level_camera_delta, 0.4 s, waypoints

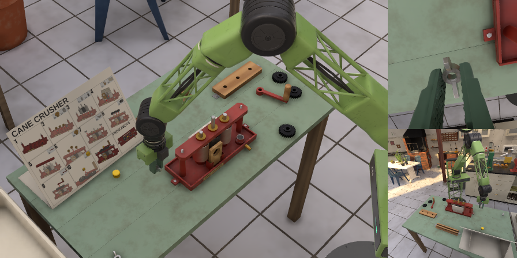R -110 1364 1054, 0 100 0, 68 0 73, 19. Base. Camera 1499, 0 74 67, 100 -1 0

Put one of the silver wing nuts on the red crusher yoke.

R565476560500503500490 B500499500
